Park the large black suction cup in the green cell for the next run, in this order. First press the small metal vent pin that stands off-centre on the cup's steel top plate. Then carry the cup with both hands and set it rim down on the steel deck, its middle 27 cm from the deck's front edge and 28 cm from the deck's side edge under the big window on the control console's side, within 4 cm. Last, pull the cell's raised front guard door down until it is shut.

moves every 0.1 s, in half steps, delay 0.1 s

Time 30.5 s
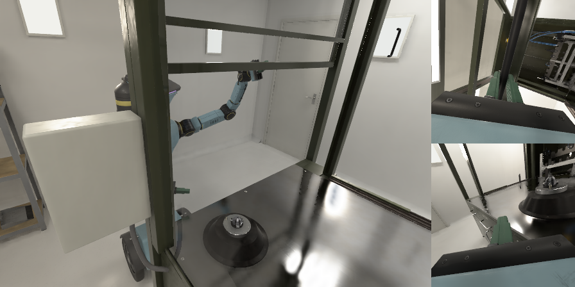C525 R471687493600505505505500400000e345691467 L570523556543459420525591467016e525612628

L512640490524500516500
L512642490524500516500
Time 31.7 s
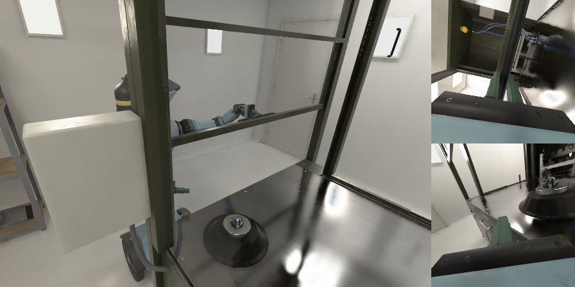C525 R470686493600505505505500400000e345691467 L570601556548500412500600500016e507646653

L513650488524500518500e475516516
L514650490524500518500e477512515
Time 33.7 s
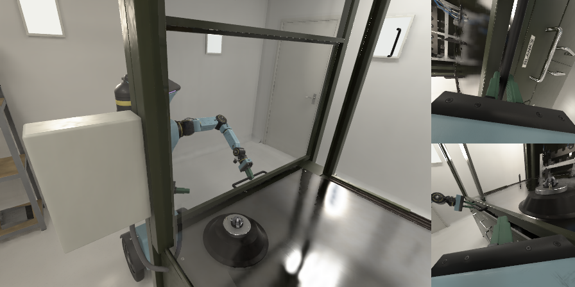C525 R471687493600505505505500400000e345691467 L570706555538554425466584543016e512639649

L503526503
L503528503
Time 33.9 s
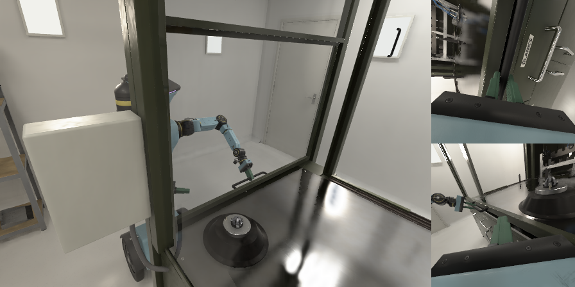C525 R471687493600505505505500400000e345691467 L570707555538555425466583544016e513640649

L502528501
L502528501
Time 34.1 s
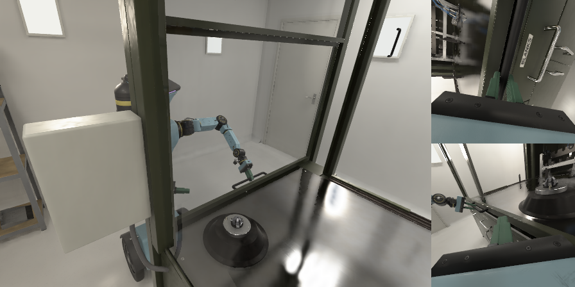C525 R471687493600505505505500400000e345691467 L570708555538555425466583544016e513640649

L503532503
L503534503
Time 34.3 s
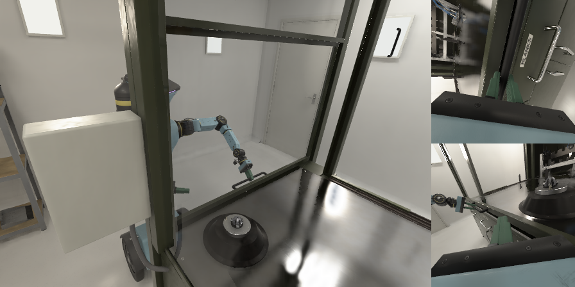C525 R470686493600505505505500400000e345691467 L570708555538554425466584543016e512641649

L503536503
hold
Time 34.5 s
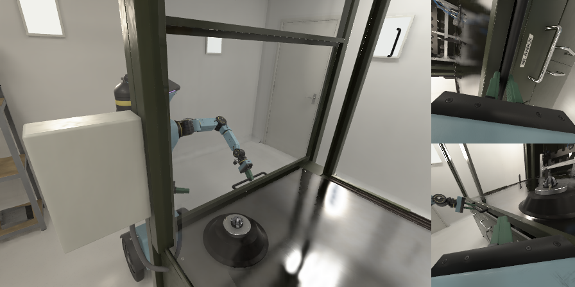C525 R470686493600505505505500400000e345691467 L570708555538554425467584543016e512642649

hold
L502522501507500504521e519476486
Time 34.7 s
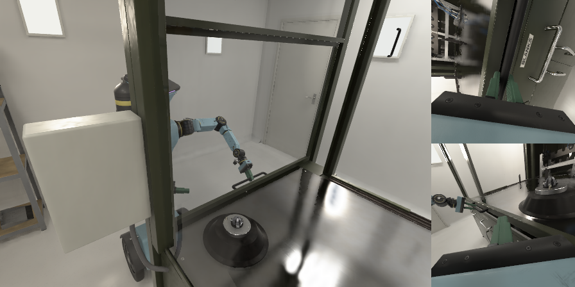C525 R470686493600505505505500400000e345691467 L570708555538553425467584543016e512642649

L502510501e523460485
L500500500
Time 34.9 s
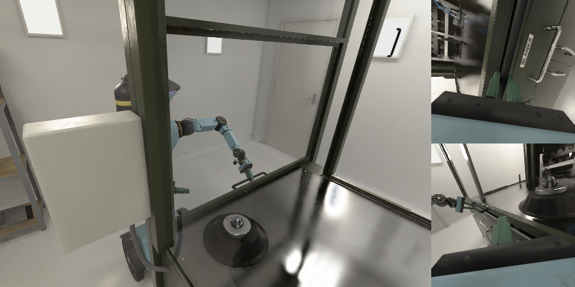C525 R471687493600505505505500400000e345691467 L570709556538555426466583544027e514638648

L497492503
L491486519
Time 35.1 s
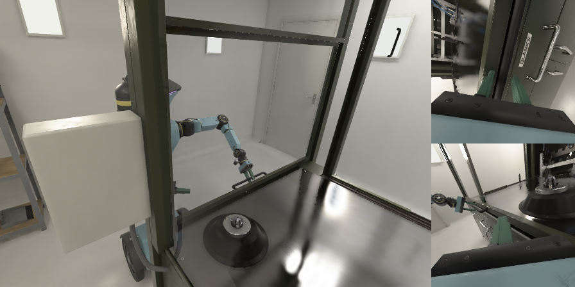C525 R471687493600505505505500400000e345691467 L570708555537556426465582545037e514637648

L484478536501500502529
L470462555
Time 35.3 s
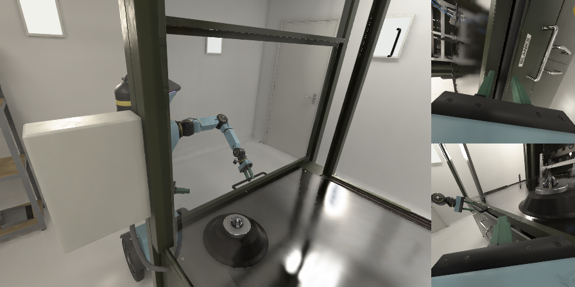C525 R471687493600505505505500400000e345691467 L569707558537556426465582545044e510637652

L461450566498500501537
L463456565
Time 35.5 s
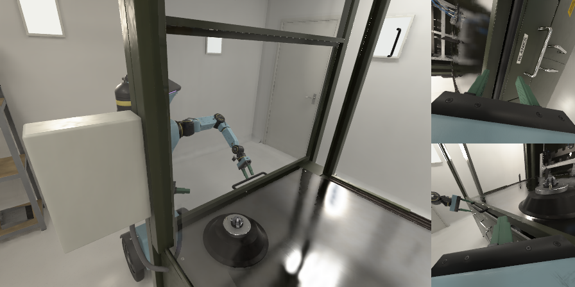C525 R471687493600505505505500400000e345691467 L565702565537557426465582545073e500638659

L471464550e430518538
L485480527
